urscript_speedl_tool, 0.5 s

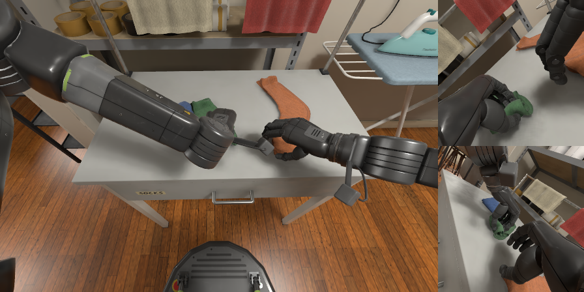R 141 376 255, -34 89 30, -67 -45 58, 40, tips 15 19 125, 21 74 125, 4 75 125, -13 75 122, -27 77 109. L 24 405 320, 5 97 25, -18 25 -95, 18, tips 15 -29 125, 21 -63 126, 4 -62 126, -12 -61 122, -28 -64 109. Base. Head 0 46. Camera 1251, 0 82 57, 100 0 0

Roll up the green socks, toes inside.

speedl(in_tool([0.000, 0.000, 0.000, 0.00, 0.00, 0.00]), a=5) # right
rq_move(148) # right
set_thumb([0.000, 0.000, 0.000]) # right
set_index([0.000, 0.000, 0.000]) # right
set_middle([0.000, 0.000, 0.000]) # right
set_ring([0.000, 0.000, 0.000]) # right
set_little([0.000, 0.000, 0.000]) # right
speedl(in_tool([0.000, -0.009, 0.001, 0.00, 0.00, 0.00]), a=5) # left
rq_move(255) # left
set_thumb([0.001, -0.017, -0.001]) # left
set_index([0.000, 0.021, -0.001]) # left
set_middle([0.001, 0.016, -0.002]) # left
set_ring([0.000, 0.016, 0.002]) # left
set_little([0.001, 0.020, 0.000]) # left
set_base([0.000, 0.000, 0.000])
set_head([0.00, 0.00])
